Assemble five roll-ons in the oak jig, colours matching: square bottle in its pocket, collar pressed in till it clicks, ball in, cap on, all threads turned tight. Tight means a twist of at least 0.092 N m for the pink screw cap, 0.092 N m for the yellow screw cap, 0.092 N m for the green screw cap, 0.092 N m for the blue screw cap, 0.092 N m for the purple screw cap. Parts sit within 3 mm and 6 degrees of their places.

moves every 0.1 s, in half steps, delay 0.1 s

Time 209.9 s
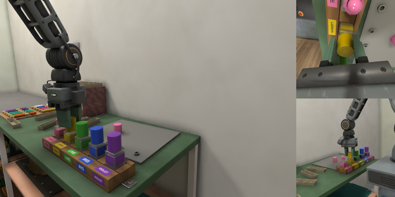C510 R443541370499600499549501587030e421425323

R502500500502604498500
R500500500500602498500
R500500502500602500500
R500500500500602500500
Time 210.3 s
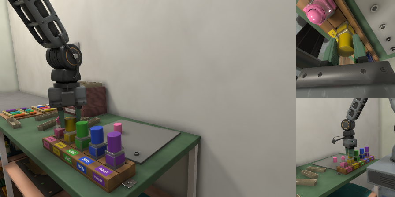C510 R443541370500600499596501527030e421425322

R502500500500590500500
R502500500500572500510
R500500500500542500507
hold
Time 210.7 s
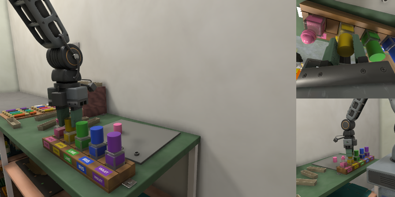C510 R444541370499600499597500475032e421425323

hold
R500500500500494500500
R500500500500462500500
R500500500500430500500
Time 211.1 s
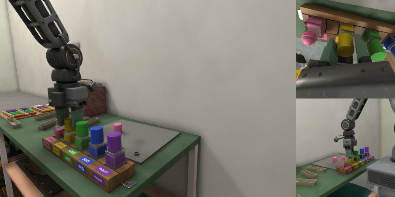C510 R444541370500600499599500486037e421425323

R500500500500416500500
R500500500500412500500
R500500500500412500500
R500500500502414500500
